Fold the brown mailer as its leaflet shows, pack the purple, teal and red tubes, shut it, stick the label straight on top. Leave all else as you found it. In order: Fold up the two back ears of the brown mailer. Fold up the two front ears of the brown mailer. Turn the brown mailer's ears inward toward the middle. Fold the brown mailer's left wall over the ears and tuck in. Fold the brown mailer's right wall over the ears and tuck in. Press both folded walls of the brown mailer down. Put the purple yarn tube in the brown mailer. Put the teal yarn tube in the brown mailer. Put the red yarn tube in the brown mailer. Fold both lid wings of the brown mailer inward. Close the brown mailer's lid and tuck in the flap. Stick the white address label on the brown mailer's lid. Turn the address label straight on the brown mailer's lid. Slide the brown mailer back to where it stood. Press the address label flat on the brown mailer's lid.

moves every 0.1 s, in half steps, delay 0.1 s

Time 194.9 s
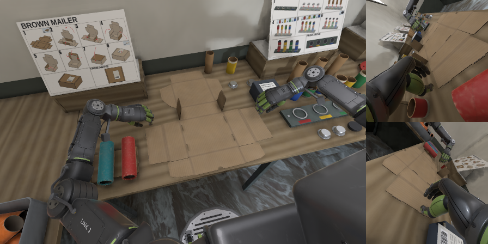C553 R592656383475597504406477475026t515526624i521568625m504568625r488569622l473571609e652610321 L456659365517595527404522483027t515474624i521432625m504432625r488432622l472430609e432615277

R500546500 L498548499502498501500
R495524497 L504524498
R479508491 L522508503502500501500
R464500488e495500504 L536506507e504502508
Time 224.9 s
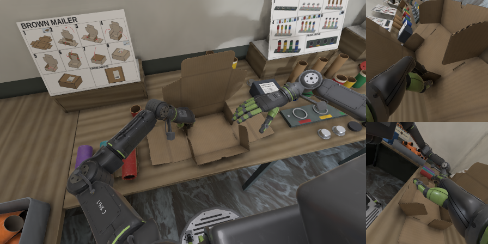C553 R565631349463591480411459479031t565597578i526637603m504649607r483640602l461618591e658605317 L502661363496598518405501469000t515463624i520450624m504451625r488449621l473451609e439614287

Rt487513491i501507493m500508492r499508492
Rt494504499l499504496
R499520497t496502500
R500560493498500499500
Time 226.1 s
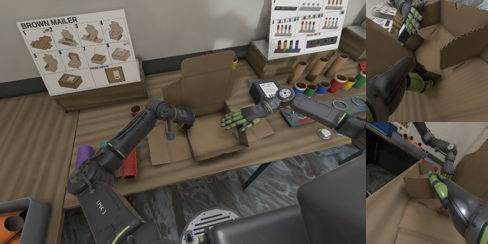C553 R560660360464589474411459482028t555606572i527644596m504653602r482644598l460624585e645618323 L502661363496598518405502469000t515463624i520450624m504451625r488449621l473451609e439614287

R481544528493500496500
R475532517t501498503
R481524507501500496500t501498503
R493520500t501498503l498498502
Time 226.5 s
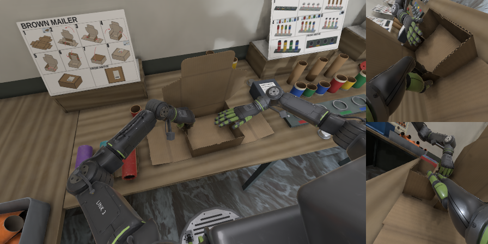C553 R555664365464589472411459482029t556604574i527644596m504653602r482644598l461626582e637620327 L502661363496598518405502469000t515463624i520450624m504451625r488449621l473451609e439614287

hold
Rt500498503l498498502
Rl499497503
R501516498492500494500t501498502l499496504
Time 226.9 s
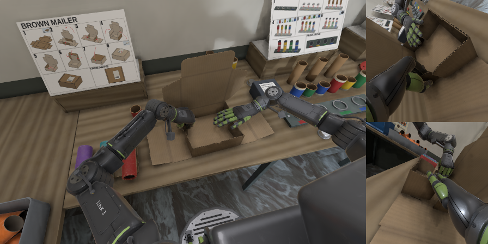C553 R555664365464589473411459483030t555604575i527644596m504653602r482644598l460623585e637620327 L502661363496598518405502469000t515463624i520450624m504451625r488449621l473451609e439614287

R502516501484500492500
R502516501484500492500
R503518499487500494500l499497503 Lt502485495m500506497
R503518499
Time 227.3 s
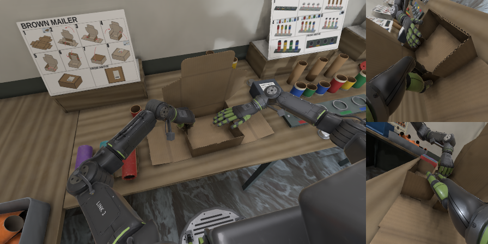C553 R555664365465589469410459483031t557602576i527644596m504653602r482644598l461622586e635620328 L502661363496598518405502469000t515463624i520450624m504451625r488449621l473450609e439614287

Rt500501500
Rl498498502
Rt498501500 Lt501492498i500504499m501503499
Rt498501500 Lt501500500i500501500m501500500
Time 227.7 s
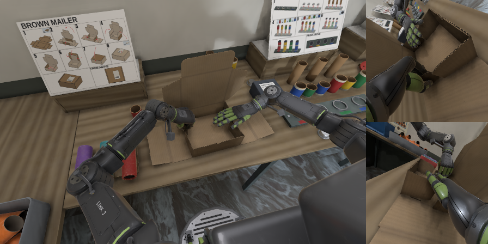C553 R555664365465589469410459483031t558603575i527644596m504653602r482644598l460621587e635620328 L502662363496598518405502469000t514464624i520450624m504450625r488449621l473451609e439614287

Rt498501500l498499501 Lt500502500i500498500m500498500r500498500l500498500
Lt500504500i500496500m499496500r500495500l500497500
Lt500510499i500488500m499488500r500491500l499485501
Rl498499501 Lt500521500i500475500m499470499r500481501l500478501
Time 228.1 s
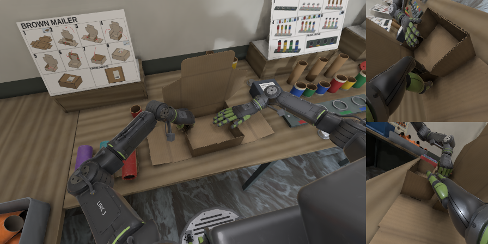C553 R555664365465589470410459483030t557603574i527644596m504653602r482644598l460621586e636620328 L501663363496598517405501469014t514471624i520441624m503441626r488442621l472441610e439614287

L499498502t500516500m501477499r500478501l499478501
Rt498501500l499500501 Li501486500l500488500
Li501496501m501498500r500492500l500491499
Rl499500500 Li501499501
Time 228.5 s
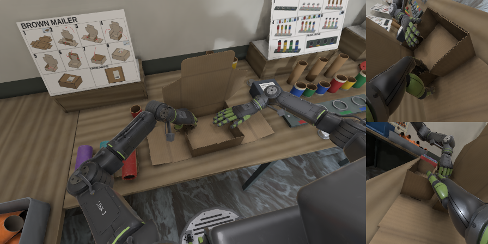C553 R555664365465589470410459483030t557604574i527644596m504653602r482644598l460623585e636620328 L501663363496598517405501469047t515484624i521423625m504422625r488423622l472422610e439614287

Rt499500500l499498502
Rt499500500
Rt497500501l499500500
hold
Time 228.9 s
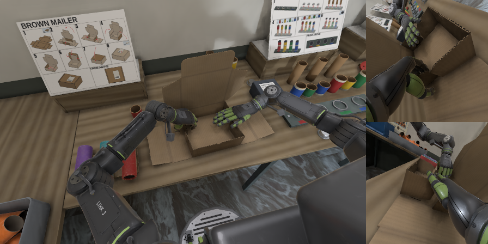C553 R555664365465589470410459483029t555604574i527644596m504653602r482644598l460624584e636620328 L501663363496598517405501469047t514484624i521423625m504422625r488422622l472420609e439614287

Rt497500501
Rt497500501l498499500
L499478497
Rt499500501l498498502 L499444487
Rt501500501 L493420481
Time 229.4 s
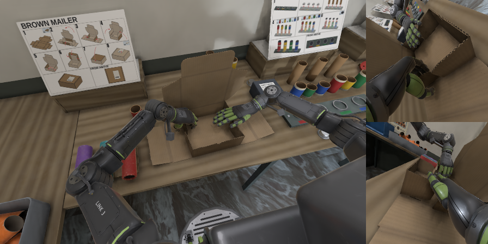C553 R555664365465589469410459483029t553604574i527644596m504653602r482644598l460624583e635620328 L501658361496598517405501469047t514484624i521423625m504422625r488422622l472420609e437612287

L488414478501502498500
Rt499500501l499498503 L468428476503504492500
Rt499500500l499498503 L433450477506504484500
L407468477506506480500
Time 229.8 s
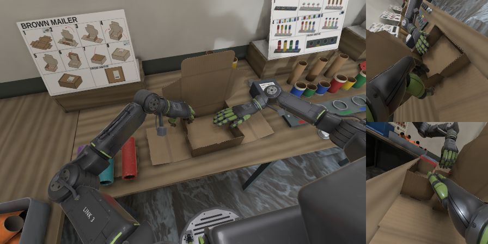C553 R555664365465589469410459483029t554604575i527644596m504653602r482644598l459624584e635620328 L494642356502598520405507471047t514484624i521423625m504422625r488422622l472420609e430607279

Rl500498502 L397482478508508477500
Rl500498502 L396490479510510478500
L395498481510510478500e479500445
L413518483507506483500e487504458
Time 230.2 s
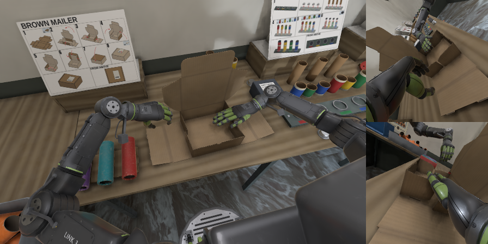C553 R555664365465589470410459483030t555604574i527644596m504653602r482644598l460621588e635620328 L471639352520594526406526479047t514484624i521423625m504422625r488422622l472420609e424607265

Rt498501501l499500499 L440550489504504491500e497514476
L468556493
Rt499500501l499502497 L489528498
Rl499503496
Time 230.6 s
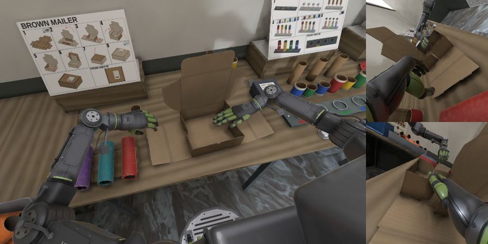C553 R555664365466589469410460484029t555604574i527644596m504653602r482644598l460619590e635620328 L463648350525593528407531481047t514484624i521423625m504422625r488422622l472420609e423610261

Rt500500501l500503495
Rl500503495 L502500501
Rl500503494 L502516501
Rl499504494 L501544503
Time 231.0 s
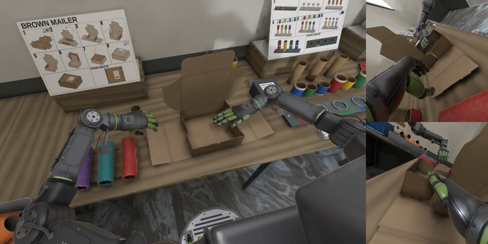C553 R555664365466589469410460484030t556604575i527644597m504653602r482644598l460622587e635620328 L463649350524593528407530481047t514484624i521423625m504422625r488422622l472420609e424610262

Rt499500500l499503494 L501564503
Rl499501496 L499570502500498500500
Rl499501496 L505554503501498498500
Rl500501498 L516526506502502494500
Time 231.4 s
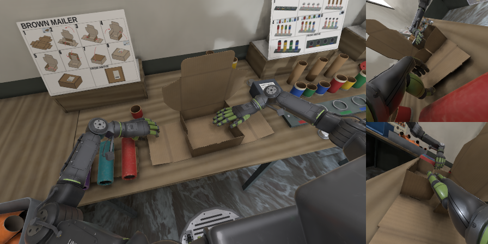C553 R555664365466589469410460484029t555604574i527644597m504653602r482644598l460624580e635620328 L463663350525593528407531480047t514484624i521423625m504422625r488422622l472420609e426616262

Rt499500501l500501500 L524504507503502492500
L532496509503502492500
Rl500499502 L528494509502502494500t501500500
Rt500500501l500499502 L514496504t501499500
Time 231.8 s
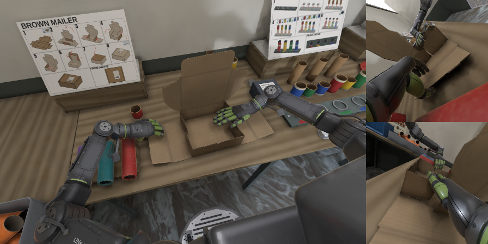C553 R555664365466589469410460484029t555604574i527644597m504653602r482644598l460625580e635620328 L469663352531591529409536482048t515486624i521423625m504422625r488422622l472420609e428619264

Rl499499502
Rl499499503
Rl499498503 Lt500497500
Rt500499500
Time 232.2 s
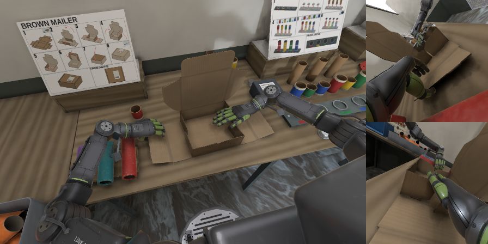C553 R555664365466589469410460484030t556604574i527644597m504653602r482644598l459625582e635620328 L469663352531591529409537483049t515486624i521423625m504422625r488422622l472420609e428619264

Rl500498502 Lt500496500
Rt500500501l500499502 L513484502501500496500
Rt502499501l500499502 L528454504502502487500t501496500
L541434503502504482500t501495500e497490505
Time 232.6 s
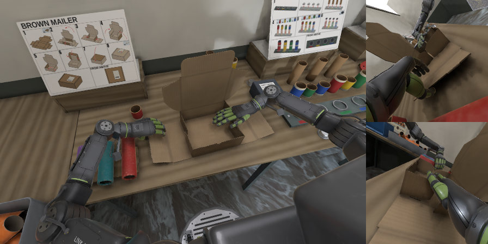C553 R555664365466589469410460484030t557604574i527644597m504653602r482644598l460623585e635620328 L473657352537588529411543484047t515484624i521423625m504422625r488422622l472420609e428619264

Rt499500501l501499502 L547430505500504481500e497488508
Rt498500501 L551434503497502483500
Rl500499501 L558436500493502488500
Rt498500501l500497503 L563442496489502491500t501497500
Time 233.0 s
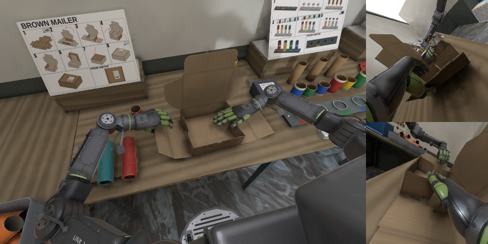C553 R555664365466589469410459484030t556604574i527644597m504653602r482644598l461622587e635620328 L484642352546585526416551484047t515484624i521423625m504422625r488422622l472420609e427616266

Rt498500501l500499500 L568450495488500492500
Rl499502497 L571458494486500493500
Rt498501501 L575464495484500494500
Rt499500501l499503495 L579474500488500497500e511492531
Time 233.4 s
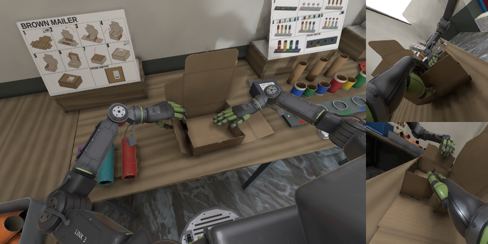C553 R555664365466589469410459484030t555604575i527644597m504653602r482644598l461620589e635620328 L498635351550585517418553479046t515484624i521423625m504422625r488422622l472420609e429615271

Rt498500501l499503495 L582484511492500497500e518496538
Rl499503495 L580498520e526506544
Rt499500500l500502495 L579512521e532514543
Rt498501500l500502495 L544502513e516506523
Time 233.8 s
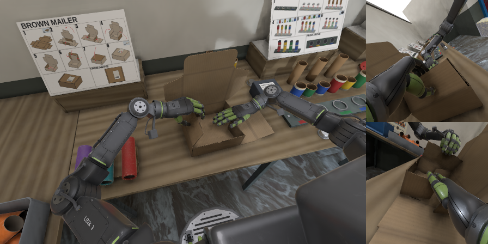C553 R555664365466589469410460484030t554604575i527644597m504653602r482644598l460623585e635620328 L517634354551585514418553477047t516485625i521423625m504422625r488422622l472420609e434615280

Rt497501500l500501496 L486468496
Rt497501500l499503495 L436450481
Rt499500500l499500499 L414458474502500497500
Rt499500500l500499501 L405474473502500494500t499501500
